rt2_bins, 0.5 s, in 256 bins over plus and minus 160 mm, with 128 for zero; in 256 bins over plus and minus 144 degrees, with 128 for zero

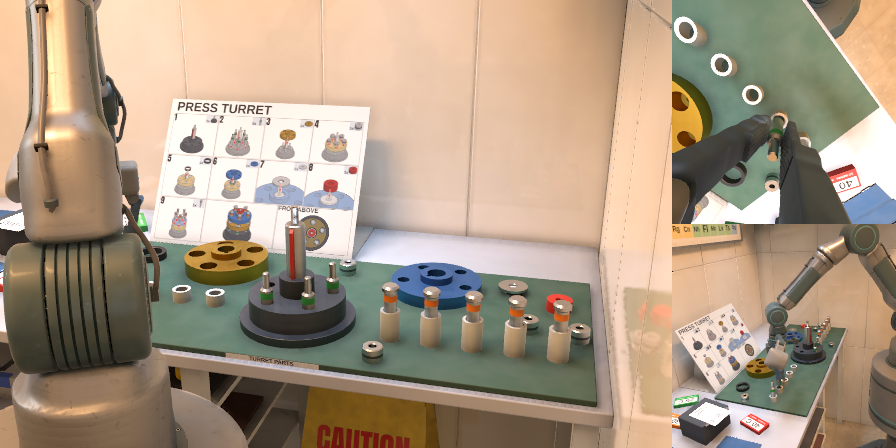R 400 393 87, 0 1 -100, -72 69 0, 18. Base. Camera -405 -563 556, 80 50 -34, 53 -85 -1

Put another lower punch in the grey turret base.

0 156 56 157 128 128 131 227 128 128 128
